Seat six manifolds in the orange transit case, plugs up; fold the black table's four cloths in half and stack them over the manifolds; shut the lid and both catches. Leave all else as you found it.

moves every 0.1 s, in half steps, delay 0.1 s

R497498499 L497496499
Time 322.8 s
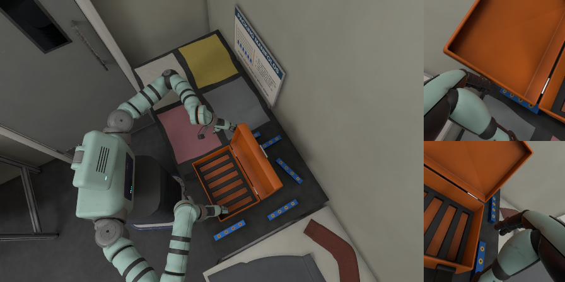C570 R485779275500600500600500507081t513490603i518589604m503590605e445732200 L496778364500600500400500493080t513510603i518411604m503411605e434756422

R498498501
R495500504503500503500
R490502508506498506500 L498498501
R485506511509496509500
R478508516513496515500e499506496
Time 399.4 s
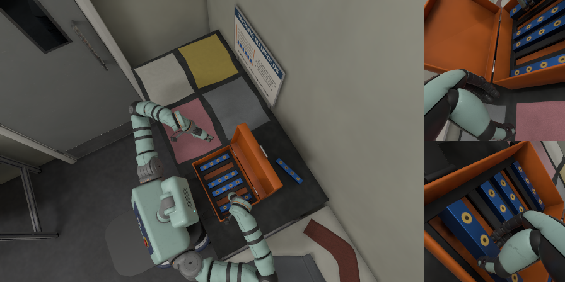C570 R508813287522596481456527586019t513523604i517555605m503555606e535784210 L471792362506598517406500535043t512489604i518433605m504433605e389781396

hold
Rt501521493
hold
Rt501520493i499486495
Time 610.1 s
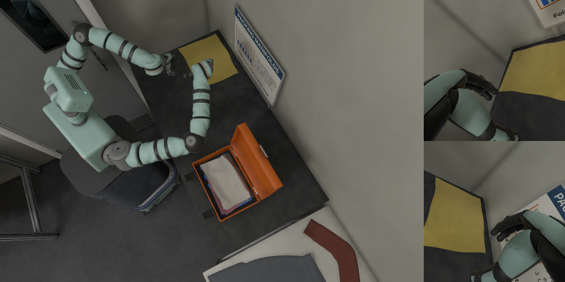C570 R476764441502600507518493598059t512504604i518575605m503575605e466738343 L431764449502600506483507402059t512497605i518425605m503425605e356699443

B522518538
B514511524
hold
hold
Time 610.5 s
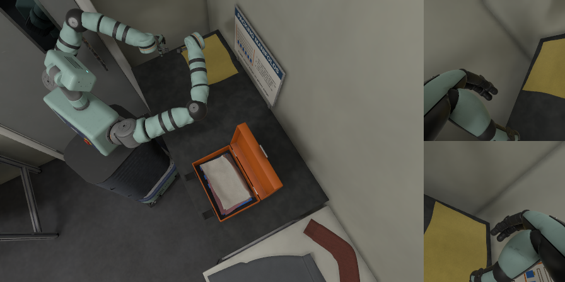C570 R465764471501600506506494600059t512504604i518575605m503575605e467738371 L419764474501600506495506400059t512497605i518425605m503425605e346699458

hold
hold
hold
hold
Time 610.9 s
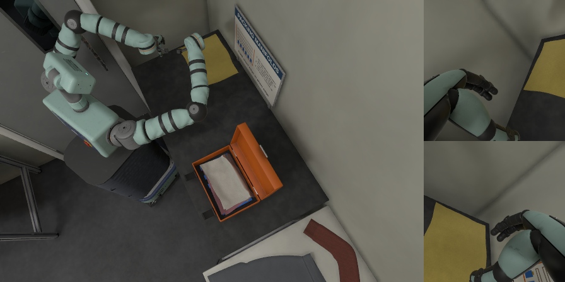C570 R466763469501600507505492600059t512504604i518575605m503575605e467738372 L420763471501600507495507400059t512497605i518425605m503425605e346699458

hold
hold
hold
hold
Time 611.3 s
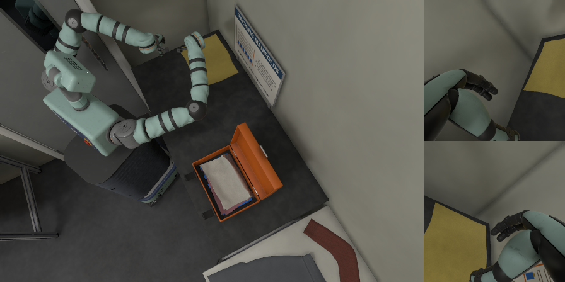C570 R465764470501600507505493600059t512504604i518575605m503575605e467738372 L419764473501600507495507400059t512497605i518425605m503425605e346699458

R501498508499496498500 L501498504499496498500
R504496518499492496500 L504498507499492496500
R512494530497488492500 L512496511497488492500
R520494540498484488500 L521494512499484490500
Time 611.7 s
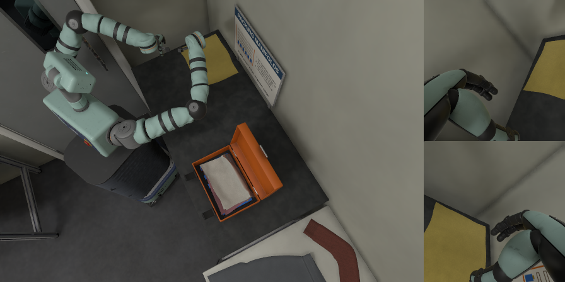C570 R466763472502600507502493600059t512504604i518575605m503575605e467739374 L420764473502600506498506400059t512497605i518425605m503425605e347700458

R523494551497478486500 L528492514498478488500
R527494554497476486500 L532492515499474485500
R522494552499476485500 L530494515499476485500
R517494545502480487500 L525496513500482487500
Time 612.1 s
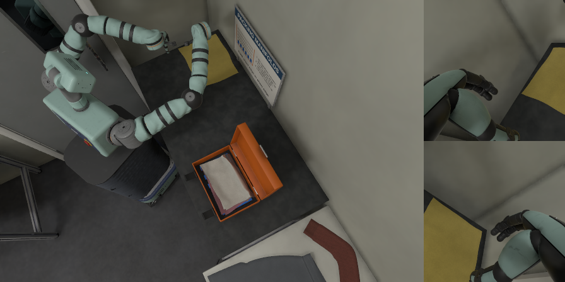C570 R472763482509599505486496599059t512504604i518575605m503575605e461739388 L427763476509599506515504401059t512497605i518425605m503425605e353704455

R511494532501486489500 L518496509501488489500
R506494517501492491500 L510494505502492493500
R500494506
hold
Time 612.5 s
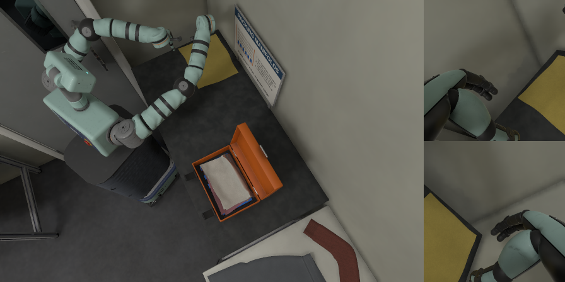C570 R476762490515599507474498597059t512504604i518575605m503575605e453738399 L433762479516599507525503403059t512497605i518425605m503425605e357708453

hold
hold
R496500499 L496498501
R496506499e495512510 L496506501e505512503
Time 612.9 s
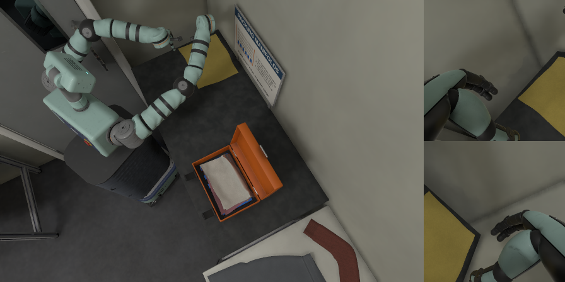C570 R476762490516598507474497597059t512504604i518575605m503575605e453738399 L433762479516598507526503403059t512497605i518425605m503425605e357708453

R496518499498500501500e501530510 L498518501e506522504
R497532499e510548511 L498530501498500501500e508532506
R498542501e516564509 L499542503e508540510
R500548500e519568506 L499546503e506540513
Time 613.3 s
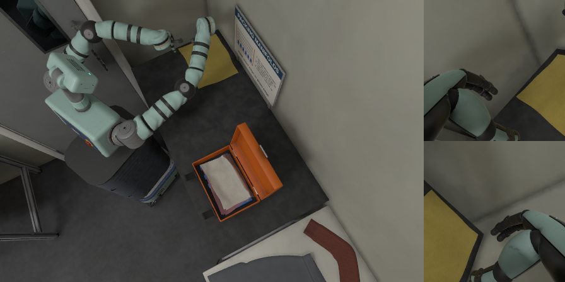C570 R476767491516599506474498597059t512504604i518575605m503575605e454745400 L433767479516599507526503403059t512497605i518425605m503425605e358711454

R497550499500500500500e518566504 L496548501e509542514
R495540497e517558507 L496540499e508540512
R495532497e515552508 L495532497e508538510
R497534499e516552509 L495534497e508540512
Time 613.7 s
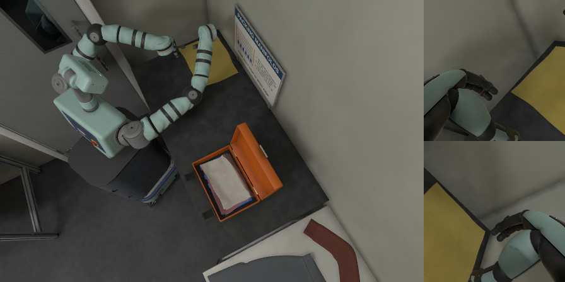C570 R477779491516599506474498597059t512504604i518575605m503575605e459759400 L433778480516599507526502403059t512497605i518425605m503425605e359719457

R496538499e516556509 L498538501498500501500e509542514
R497536499e516552509 L498536501e508540512
R497532499498500501500e516548509 L497532499e506538513
R495532497e516552511 L496536499e507542515
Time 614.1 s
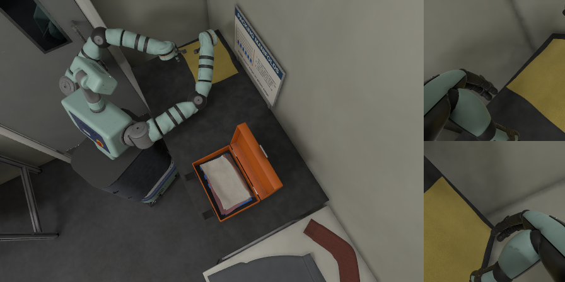C570 R477788491516599506474498597059t512504604i518575605m503575605e464771400 L433787480515599506526502403059t512497605i518425605m503425605e359727460

R496538499e518558509 L496540499e507544515
R496538499e518558509 L496538499e507544515
R497536499e518558509 L497536499e507544515
R497534497e518556509 L497534499e507544515
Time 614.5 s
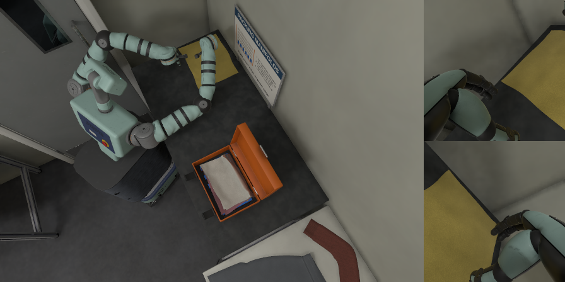C570 R477797491516599505474499597059t512504604i518575605m503575605e469784401 L433796480515599506526502403059t512497605i518425605m503425605e360735463

R497532497e518552509 L495532497e506544513
R495530497e518552509 L495532497e506544513
R495526497502500499500e518550509 L495530497502498499500e506542513
R495518497e516542509 L495520497e503538509
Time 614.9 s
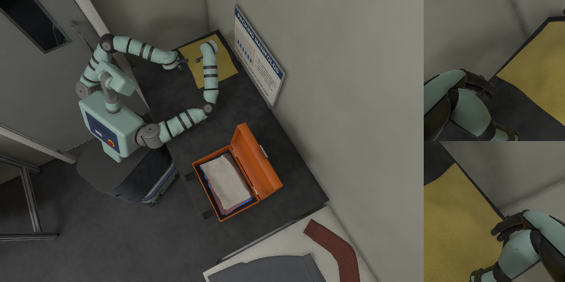C570 R477805491516599505474499597059t512504604i518575605m503575605e473795402 L433805479515599506526502403059t512497605i518425605m503425605e360744465

R494504496e511528509 L494506496e501526504
R494494496 L494496496e502512499
R494490496502500499500
hold
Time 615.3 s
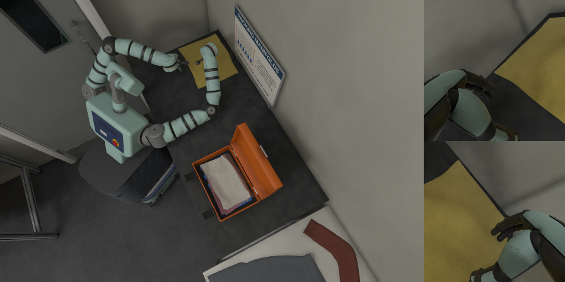C570 R476807491516599506474498597059t512504604i518575605m503575605e476801403 L433807479516598507526502404059t512497605i518425605m503425605e359748466

L498502501500500500500
hold
L499502503
R501500504500498500500 L501502502
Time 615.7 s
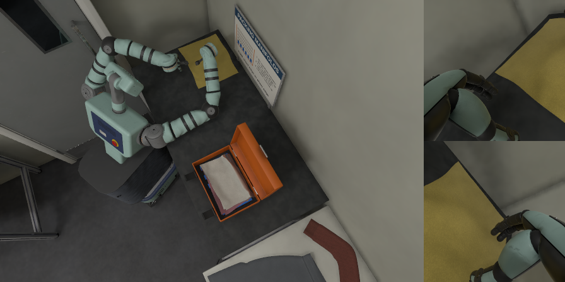C570 R476807490516598507474497597059t512504604i518575605m503575605e476801402 L433807479516598507526503404059t512497605i518425605m503425605e359748466

R504502507 L503504503e512518511
R509508514499496498500 L509508509500496500500e520526515
R515512520499494498500 L517512513499494498500e525530513
R519514525500494500500 L522514516501494497500
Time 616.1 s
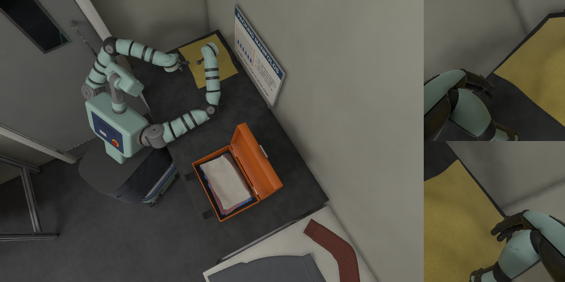C570 R478808492516598507472497596059t512504604i518575605m503575605e476802404 L434808480516599507528503404059t512497605i518425605m503425605e361750467

R522516527500494500500 L523518518502494499500
R522516528500494500500 L525518519500494500500
R522518528499494498500 L525516519499494498500
R522518528499492498500 L523516520501494497500
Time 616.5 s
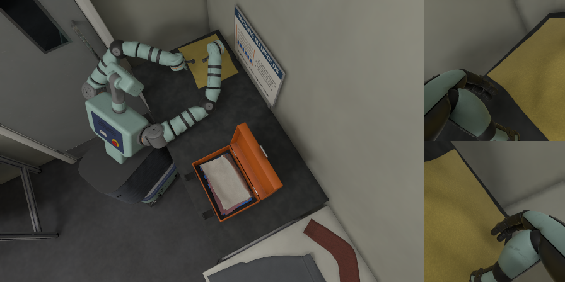C570 R483812498515599508468498595059t512504604i518575605m503575605e472802410 L440812484515598508532503405059t512497605i518425605m503425605e367756467

R522516528499492498500 L523518518501494497500
R522516527501494497500 L522518516501494497500
R518516521502496499500 L520518515502494499500
R511516515 L514516510502496499500
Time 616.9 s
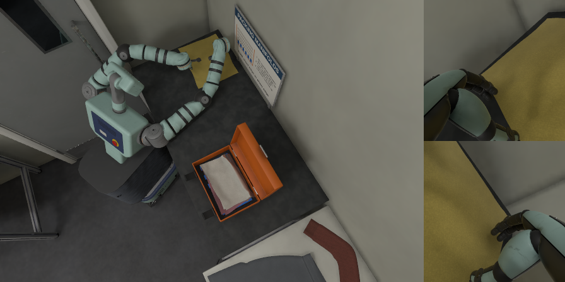C570 R489817505515599508462498593059t512504604i518575605m503575605e466799419 L446817488516598509537503407059t512497605i518425605m503425605e373762465

R505516509501498497500 L508516506
R499514503 L503514503e512528511
R496510499 L498512501e510526516
R497508497 L496508501
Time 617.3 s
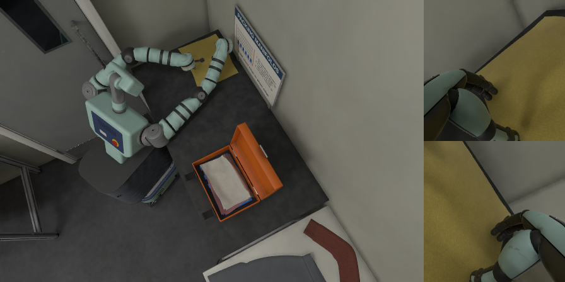C570 R491821508515598509460498592059t512504604i518575605m503575605e462798423 L449821490516598510539503408059t512497605i518425605m503425605e376767465

hold
L496498499500498500500
hold
hold
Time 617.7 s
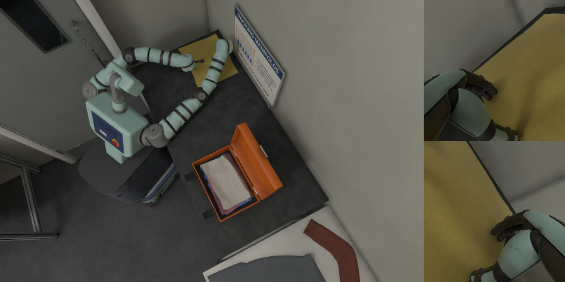C570 R492822508515598509461498592059t512504604i518575605m503575605e462799423 L449822490516598510539503408059t512497605i518425605m503425605e376769466

R494500496
hold
L497500499
R494500494 L497502499
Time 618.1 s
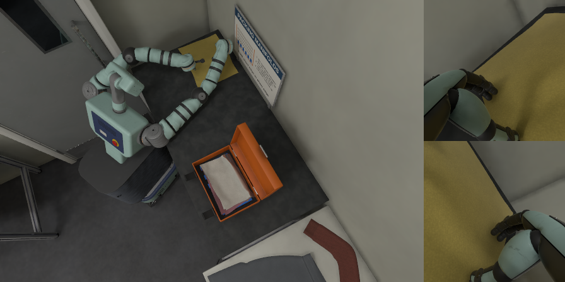C570 R492822508515598509461498592059t512504604i518575605m503575605e462799423 L449822490516598510539503408059t512497605i518425605m503425605e377769466

R494504494 L496504499
R494504494 L495504497
R494502496 L497504497
R496502495t501499500 L497504499t500500499
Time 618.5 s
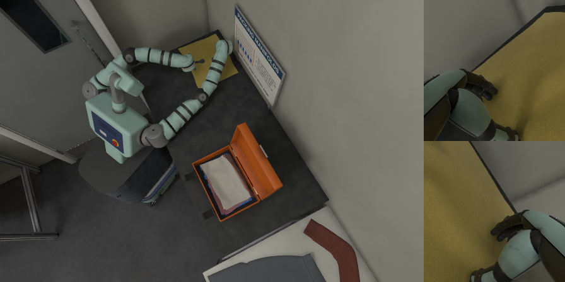C570 R491823508515598509460498592058t512504604i518575605m503575605e463800422 L449823490516598510539503408059t513497605i518425605m504425605e377769466

hold
R497502497t503498500 Lm499500500
Lt499500500
hold
Rt504497500i500501500
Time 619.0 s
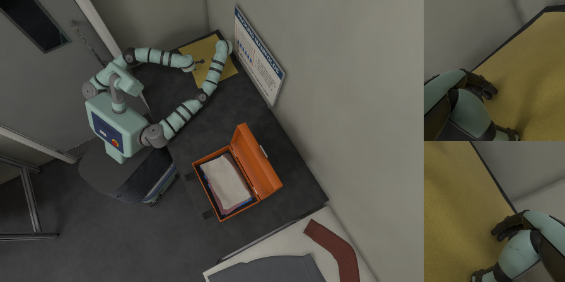C570 R491823508515598509460498592058t511504604i518575605m503575605e463800422 L449823490516598510539503408060t513497604i518425605m504424605e377769466

Rt503501500i500499500 L497504499497500499500t499498500
Ri500498500m500498500 Lt499496500i500501500m499501500
Lt500492500i500504500m500503500
Rt504501501i500497500 Lt500488500i500507500m500505500
Rt503503501i500496500m500498500 Lt500482499i500510500m500507500
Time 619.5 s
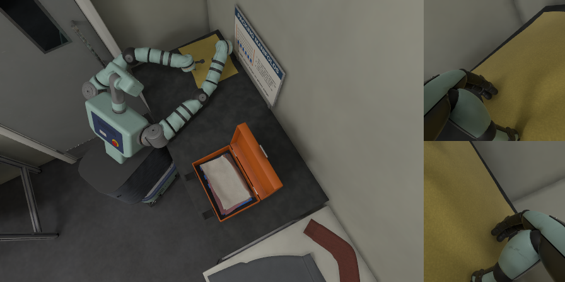C570 R491823508515598509460498592058t511504604i518575605m503574605e463801422 L449823490516598510539503408058t513496604i518426605m504423605e377769466

Rt502510500i500494500m500497500 Lt501474497i500514499m499511500
Rt503519499i500489500m501495500 Lt501474495i500514498m499513499
Rt503530495i500483499m501491499 L498504501t500484496m499514499
Rt504532493i500480497m500489498 L497504499500500500500t500496499i500503499
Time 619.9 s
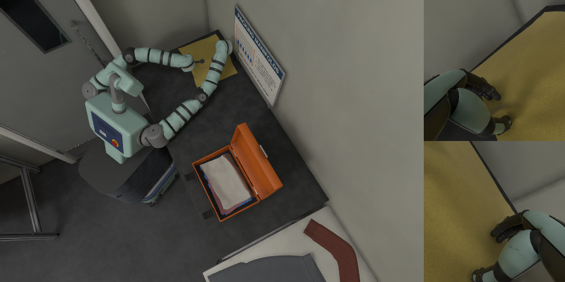C570 R491823508515598509460498592050t511508604i517571605m503571605e463800422 L449823490516598510539503408027t514474602i518441605m504426605e377769467

Ri500482496m500489498 Lt499506502i500497501m500509500
R500504494t501509497i500487497 Lt499514504i500493502m500506501
Rt499495502i500498500m500498500 L500502494t499517503i500491501m500504501
Rt498484505i500506502m500503501 Lt499511502i500495501m499507501
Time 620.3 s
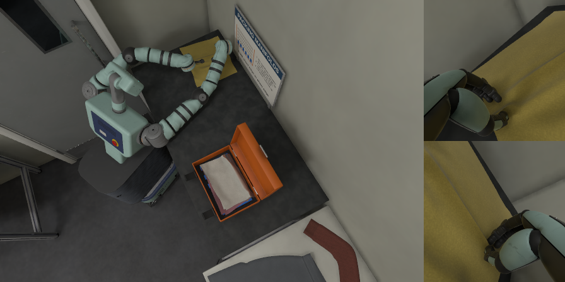C570 R491824508515598509460498592005t515538598i517553603m504558603e463801422 L448823490516598511539504408026t513474603i518441605m504430605e377769467

Rt498478505i500510502m500506502 Lt499506501i500498500m499509500
Rt499484504i500508503m500503502 Lt500501500m499501500
Ri500509502 Lt501488498i500507499m500504499
Rt500493502i501508502 Lt502477494i500514497m500508498
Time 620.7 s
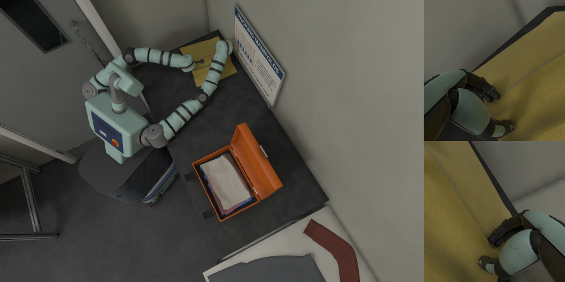C570 R491823508515598509460498592025t513522603i517557604m504563605e463801422 L449823490516598511539504408038t513484604i518436605m504429606e377769466

R497504499500500500500t500493501 Lt503471490i499518495m500512498
Ri501507501 L499504498500500500500t502479492i499514496m500513498
Rt501492501i500507501 Lt500494498i500505499
Lt499502502i500501500m500507500
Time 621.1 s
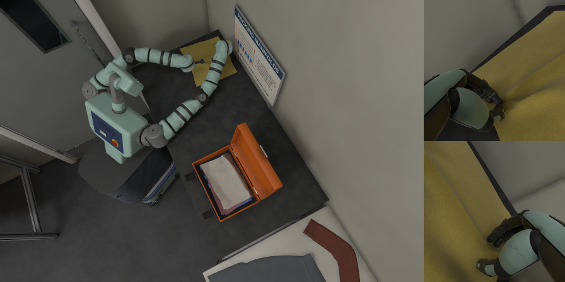C570 R491823508515598509460497592029t512520604i518560605m504562605e463801422 L449823490515598511539504408007t515461598i517450602m504433604e377769466

Rt501492501i500507501 Lt499506504i500500501m499503501
Lt499508504i500498501
Lt499507503m499501501
Ri501506500 Lt499505502i500498501
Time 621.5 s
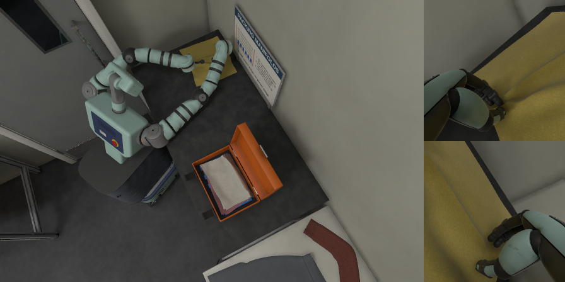C570 R491823508515598509460497592031t512518605i517562606m504562605e463801422 L449823490516598511539504408009t514465602i517450603m504438604e377769466

Rt501493500 Li500498501
Ri501505500 Lt500503501i500497501
Ri501503500
Rt501493501i500502500 Lt500502501
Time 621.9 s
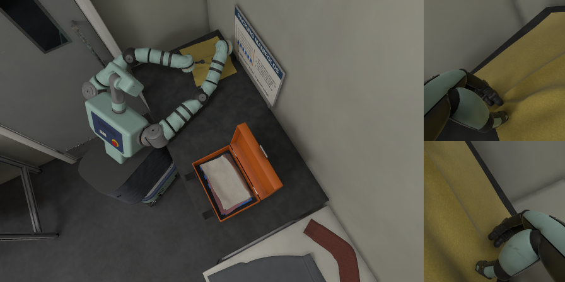C570 R491823508515598509460497592034t512516604i518564605m504562605e463801422 L449823490516598511539504408015t513470604i517449604m504437604e377769466

Rt501501500i500499500m500499500 Lt500502500
R499504496t501508499i500494499m500497499 Lt500503500i500497501
R499500496t501515497i500490498m500495498
R499494496i499489498m500495499
R496490495503498501500t501507498i499495499m500498499 Lt500501501
R497490491t500496501i500502501m500502501
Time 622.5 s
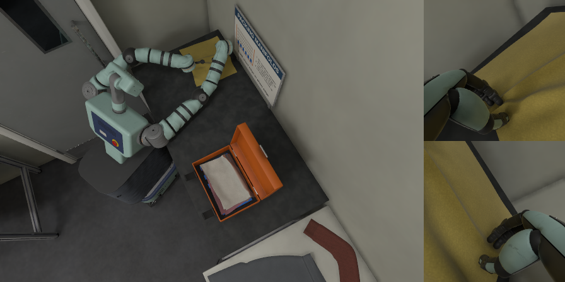C570 R492823508515598509460498592016t513528602i518556604m504557604e463800422 L449823490515598511539504408017t513472604i517448604m503437604e377769466

R500494487503500501500t499484503i500511502m500509501
R500496487t499489502i501505501m500503501
R498498488t500488501i500508500m500506500
R499500490t500491500i500507500m500507500
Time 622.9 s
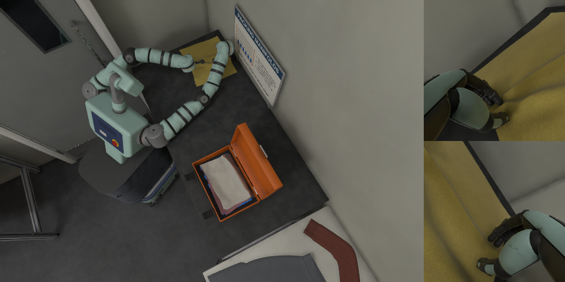C570 R492822506514598511460495591031t513519604i518562605m504562605e465802419 L449823490516598511539504408016t513472604i517448604m503437605e377769466

R497502492
R496506495
R497506497
R497506499
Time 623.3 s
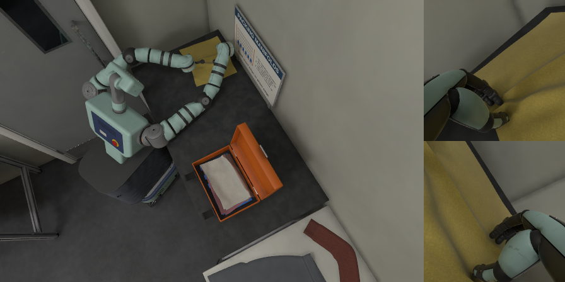C570 R492823505514598511460495591046t513510604i518569605m504569605e467803418 L449823490516598511539504408016t513472604i517448604m503437605e377769466

hold
Rt500501500i500498500m500499500
Rt500504500
Rt501510500i500494500m500497500
